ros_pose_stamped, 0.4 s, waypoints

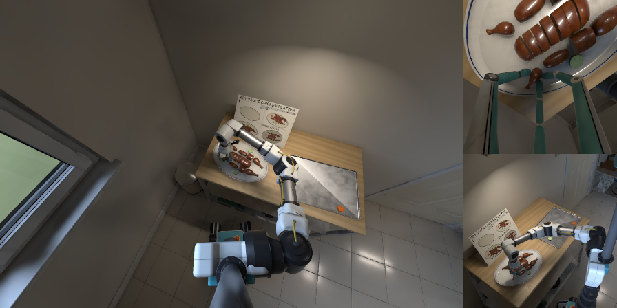R 565 13 56, 0 0 -100, -99 14 0, 22, tips 0 -29 201, 9 5 199, -10 5 200. Base. Camera 64 -7 1036, 49 -2 -87, -4 -100 0
pose: {position: {x: 0.5655, y: 0.0127, z: 0.0564}, orientation: {x: 0.655, y: -0.756, z: 0.001, w: 0.002}}
gripper: {position: 0.0217}
thumb: {thumb_x: 0.0000, thumb_y: -0.0294, thumb_z: 0.2011}
index: {index_x: 0.0095, index_y: 0.0047, index_z: 0.1989}
middle: {middle_x: -0.0104, middle_y: 0.0053, middle_z: 0.2001}
base: {forward: 0.0000, left: 0.0000, turn_left: 0.000}

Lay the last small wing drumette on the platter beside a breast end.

pose: {position: {x: 0.5669, y: 0.0133, z: 0.0221}, orientation: {x: 0.650, y: -0.760, z: 0.002, w: 0.000}}
gripper: {position: 0.0185}
thumb: {thumb_x: 0.0000, thumb_y: -0.0267, thumb_z: 0.2007}
index: {index_x: 0.0084, index_y: 0.0018, index_z: 0.1984}
middle: {middle_x: -0.0109, middle_y: 0.0054, middle_z: 0.2002}
base: {forward: 0.0000, left: -0.0002, turn_left: 0.000}
